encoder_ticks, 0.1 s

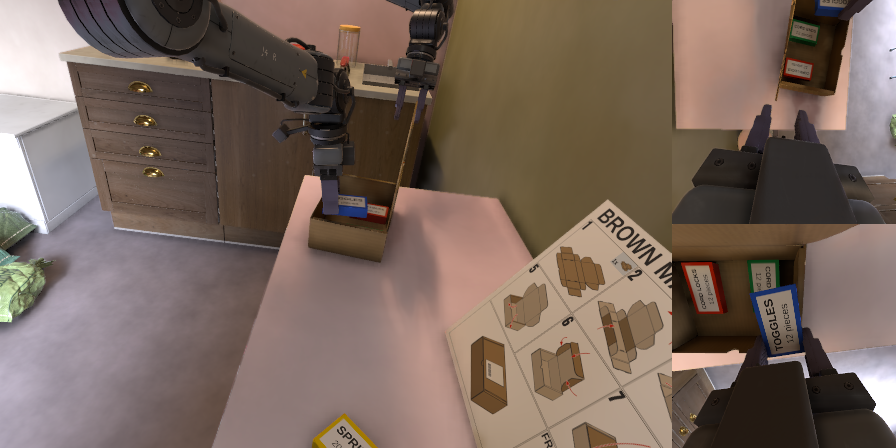R joints -1 34 -69 106 -10 -70 74, 189 -92 105, 14 2 -99, 13 -99 0, 50. L joints 5 46 -31 107 -71 -23 20, 309 183 213, -4 -47 -88, -100 4 3, 36. Torso joints 698. Base. Camera 281 -773 474, -10 85 -52, 98 17 10
2037,2437,1266,3255,1933,1254,2894,50,2100,2567,1695,3265,1238,1791,2270,36,698,0,0,2048

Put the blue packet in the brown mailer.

2070,2331,1212,3192,2006,1196,2934,45,2099,2567,1695,3265,1239,1791,2270,36,698,0,0,2048
